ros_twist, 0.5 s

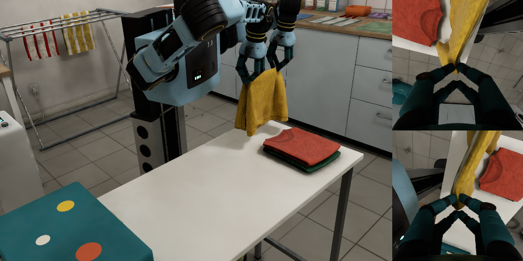R 261 56 259, -17 -1 -99, 98 3 -17, 0, tips 18 -8 131, 19 8 132, -19 6 132, -19 -3 132. L 296 221 259, -17 -1 -99, -98 -3 17, 0, tips 20 5 132, 19 -11 132, -19 -6 130, -19 3 131. Base. Camera 780 -1002 688, -51 72 -47, 83 55 -6

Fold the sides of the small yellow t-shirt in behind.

right_twist: {linear: {x: 0.009, y: -0.007, z: -0.045}, angular: {x: 0.00, y: 0.00, z: -0.01}}
right_gripper: {position: 0.000}
right_thumb: {thumb_x: 0.000, thumb_y: 0.000, thumb_z: 0.000}
right_index: {index_x: 0.000, index_y: 0.000, index_z: 0.000}
right_middle: {middle_x: 0.000, middle_y: 0.000, middle_z: 0.000}
right_ring: {ring_x: 0.000, ring_y: 0.000, ring_z: 0.000}
left_twist: {linear: {x: 0.010, y: -0.008, z: -0.045}, angular: {x: 0.00, y: 0.00, z: -0.02}}
left_gripper: {position: 0.000}
left_thumb: {thumb_x: 0.000, thumb_y: 0.000, thumb_z: 0.000}
left_index: {index_x: 0.000, index_y: 0.000, index_z: 0.000}
left_middle: {middle_x: 0.000, middle_y: 0.000, middle_z: 0.000}
left_ring: {ring_x: 0.000, ring_y: 0.000, ring_z: 0.000}
cmd_vel: {linear: {x: 0.000, y: 0.000}, angular: {z: 0.000}}
